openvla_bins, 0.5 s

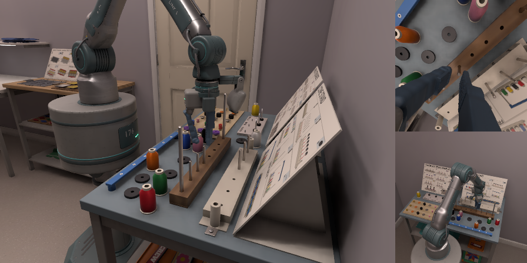R 24 24 717, 0 93 37, 99 -5 12, 21. Base. Camera 395, 1 -93 -37

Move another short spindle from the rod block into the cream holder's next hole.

127 153 138 128 128 128 58 128 128 128
